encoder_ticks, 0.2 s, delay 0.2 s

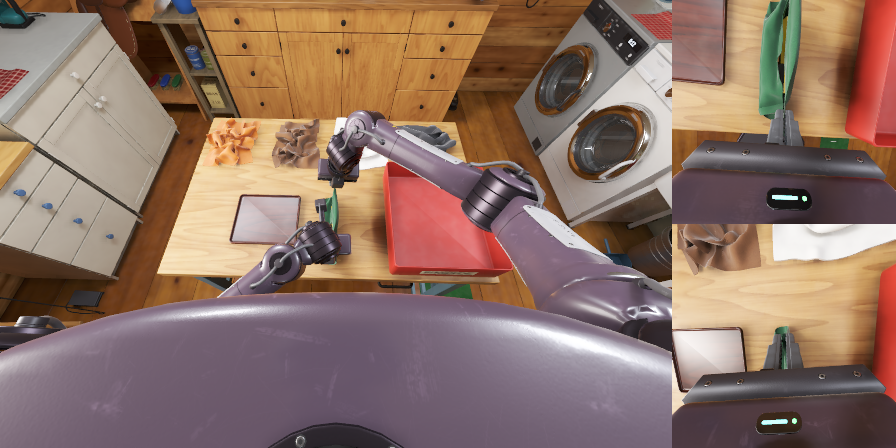R joints 59 13 -72 67 -65 -38 127, 579 5 116, 29 12 -95, 1 -99 -12, 6. L joints -1 20 -48 119 -8 -85 60, 364 11 116, 34 -9 -94, -2 -100 9, 2. Torso joints 845. Base. Head 0 63. Camera 119 0 736, 45 0 -89, 0 -100 0
2721,2191,1231,2809,1303,1612,3488,6,2033,2281,1506,3397,1956,1078,2728,2,845,0,0,2048,2048,2765

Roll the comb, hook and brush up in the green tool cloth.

2726,2174,1241,2808,1290,1607,3502,5,1991,2278,1560,3429,1945,1075,2691,3,845,0,0,2048,2048,2765
